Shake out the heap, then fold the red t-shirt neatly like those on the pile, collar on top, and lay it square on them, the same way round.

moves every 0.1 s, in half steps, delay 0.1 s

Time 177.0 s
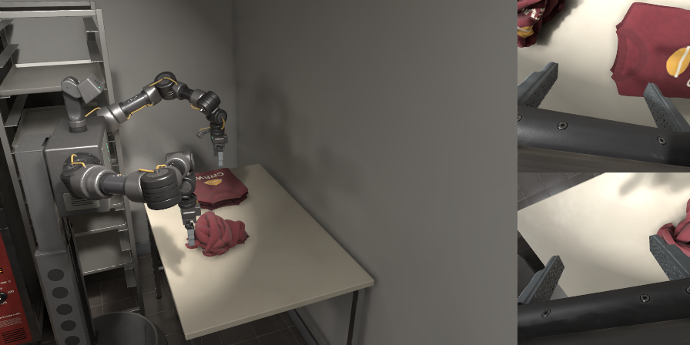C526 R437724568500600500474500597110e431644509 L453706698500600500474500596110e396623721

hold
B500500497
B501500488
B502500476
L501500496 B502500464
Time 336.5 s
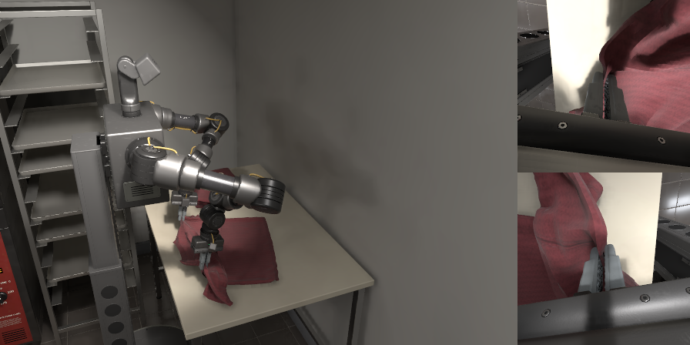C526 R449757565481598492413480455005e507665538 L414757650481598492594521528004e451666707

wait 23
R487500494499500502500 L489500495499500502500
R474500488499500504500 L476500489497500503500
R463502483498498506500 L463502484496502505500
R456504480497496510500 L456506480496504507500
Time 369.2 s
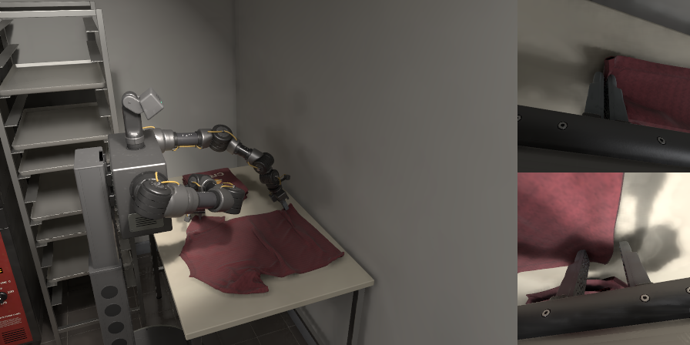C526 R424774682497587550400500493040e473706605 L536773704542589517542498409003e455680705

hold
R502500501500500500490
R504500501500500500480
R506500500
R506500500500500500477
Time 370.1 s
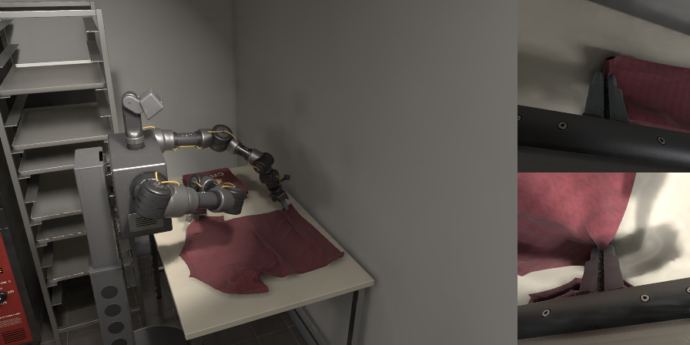C526 R426775682497587550400500493003e474706605 L536773704542589517542498409003e455680705

hold
R502500501
hold
hold
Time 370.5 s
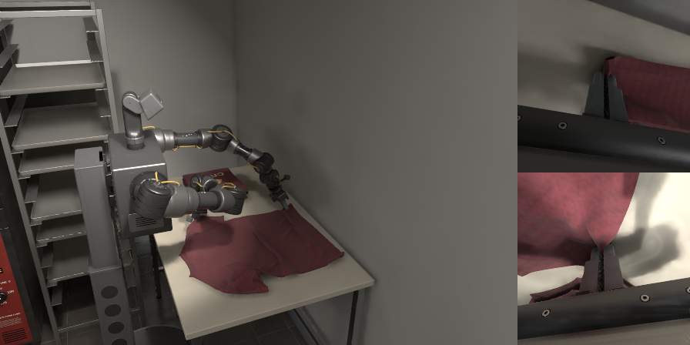C526 R427775682497587550400500493003e474706605 L536773704542589517542498409003e455680705

R501482498498496499500 L500492500499500498500
R501464496497492497500 L501484498
R503448490495490496500e510452514 L501476496499500496500
R505440483493490496500 L502474492499500496500
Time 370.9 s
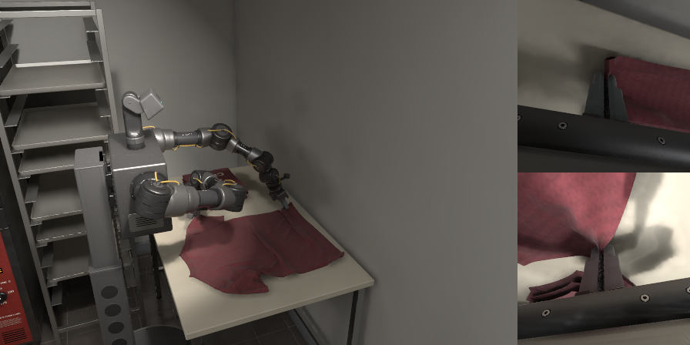C526 R427771682496587549400501490003e475703605 L536772704543589517542497409003e455679706

R512438474493490496500 L505470489497500495500
R516438467493488496500 L507472485497500495500
R522442461493488496500e529428494 L507474483499502496500
R524446455493488496500e535408490 L510476480499502496500
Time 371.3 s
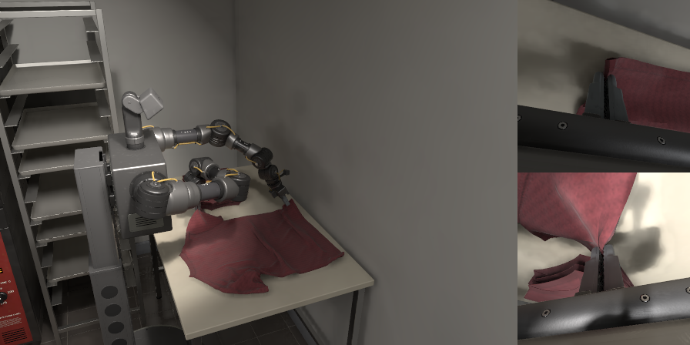C526 R430756675495590544402503481003e479692606 L537765701546587515542494409003e454675709

R527452447491488495500e537406482 L511476478497500495500
R529454440491488495500e535426473 L512478474
R531458434493488496500e536430465 L513482472499502496500
R534466431492488498500e536436459 L513486472497502495500
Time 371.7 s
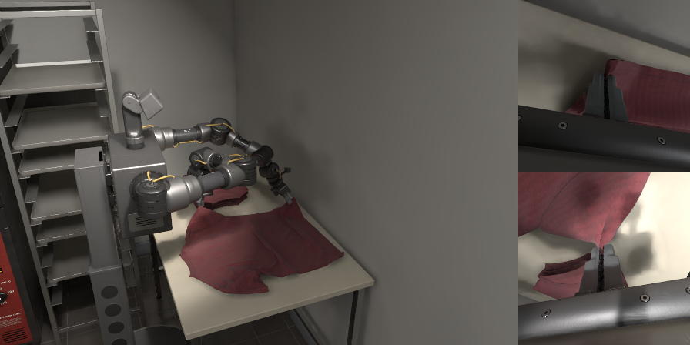C526 R435745663494592538404506472003e486674602 L540760697549586514541492409003e455672708

R536472429492488498500e535452452 L515486471497500495500
R537478426493488496500e537468447 L516488469497500495500
R539486422493488496500e539476441 L516492467499502496500
R540490422490488497500e533464441 L516494467499502496500
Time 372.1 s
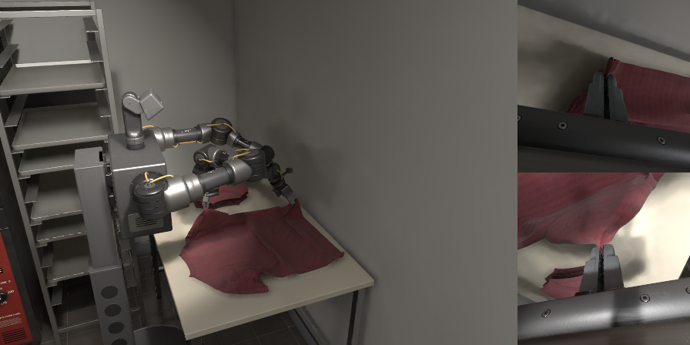C526 R443740648494594533407507464003e494663592 L543758690552584512540489409003e456672705

R539500422489486496500e531460440 L514500469497500497500
R539504422489486495500e528472442 L514502469497500497500
R538512424489486495500e525490445 L515504471497502495500
R538520424489486496500 L516508469497502495500
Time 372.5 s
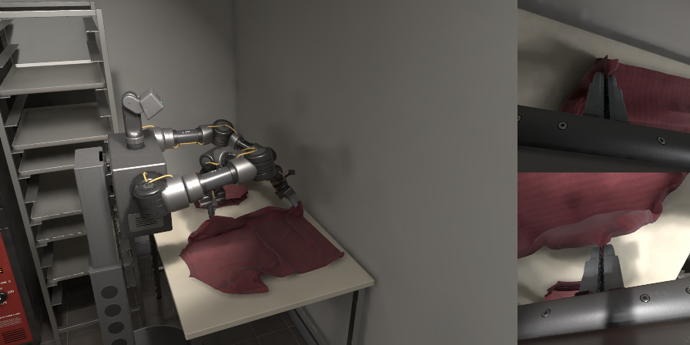C526 R451740631494596526411507454003e501656579 L546758683554583511539486409003e458673701

R536524429489486496500 L515510471497502497500
R534530431489486495500 L513514472497500497500
R529538438489484495500 L512516474495500496500
R528542444489486495500 L511518476495502494500
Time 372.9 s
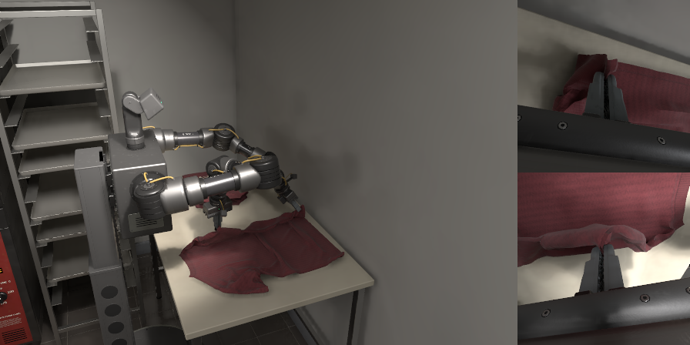C526 R459746615495598518417506445003e506658567 L549761677557582508538483409003e459676697

R526548449489486495500 L510520480497502495500
R522552456489486495500 L508522481497502497500
R517556463489486496500 L507524485497502497500
R516558469489486496500e502534501 L506526487497500495500
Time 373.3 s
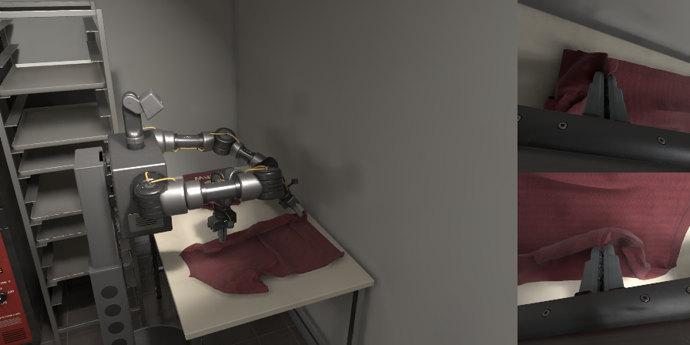C526 R464756605497600509424504436003e508666561 L551765673559581505536479409003e460680694

R510554480491486495500e495520515 L504524493497500495500e500516494
R506550487491488495500e492512525 L502522494e500516494
R504540493493492496500e493514523 L501516498499502498500
R501530496495494496500e494516519 L499514498
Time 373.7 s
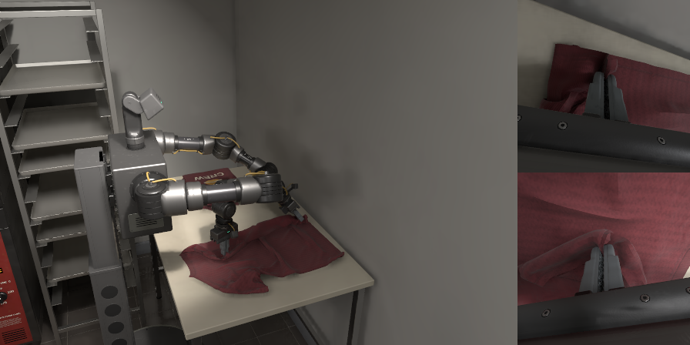C526 R466767601499600502430501429003e508672563 L552770671561579504535477409003e460684693

R501518498 L500508500498500499500
hold
hold
hold
hold
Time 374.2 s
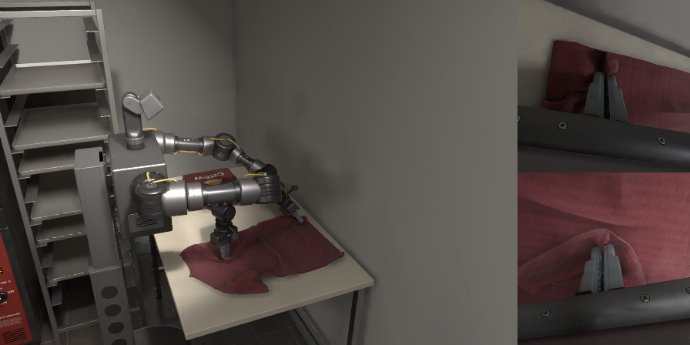C526 R466771600500600500432500427003e507674566 L552772671561579503535476409003e460686693

R495484509502500501500 L497496503
R490468518506502502500 L496490505
R485450527510504503500 L496484507
R481440536511506505500 L493480508
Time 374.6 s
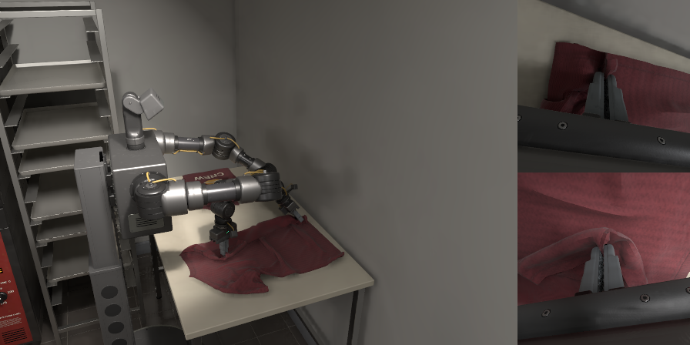C526 R465767603500600503431502428003e507672566 L552770672561579503535476409003e460685694

R477438541511506505500 L493480510
R476440545513506506500 L493482510
R473444548513508504500 L492482512
R472448552513508506500 L492484512
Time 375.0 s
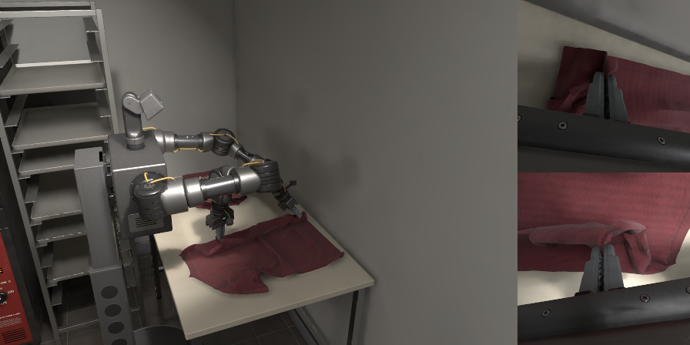C526 R461755611497599511428505431003e506663567 L550767674561579503535476409003e459682697

R470452556511510505500 L491486514
R468456557511512505500e484466531 L491488516
R468460557509512505500 L491488514
R467462561508512507500 L491490516
